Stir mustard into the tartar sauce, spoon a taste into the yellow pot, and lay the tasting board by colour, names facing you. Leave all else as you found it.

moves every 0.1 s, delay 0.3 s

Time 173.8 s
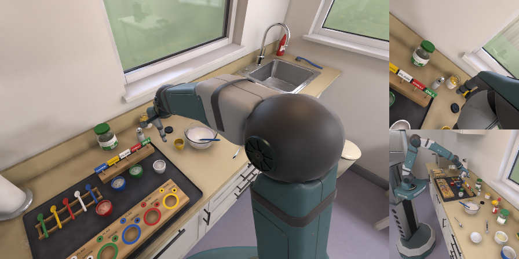C545 R466625377500600500446500584072t515488623i515606624m506544574e528538286 E498544

B500500419
B500500424
B500500430
B500500438
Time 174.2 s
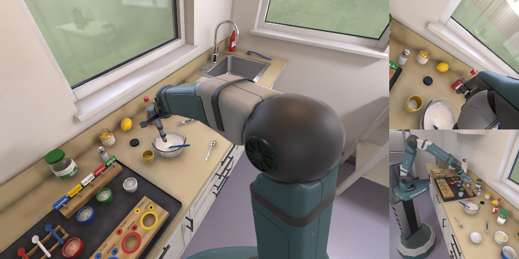C545 R466625377500600500446500584072t515488623i515606624m506544574e528538286 E498544

B500500446
R500500500 B500500455
B500500466
R499499500 B500500477
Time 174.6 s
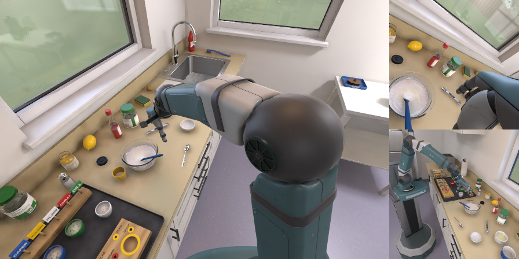C545 R466625377500600500446500584072t515488623i515606624m506544574e528538286 E498544

R499499499 B500500489
R499500499 B496500495
B486500494
B472500487
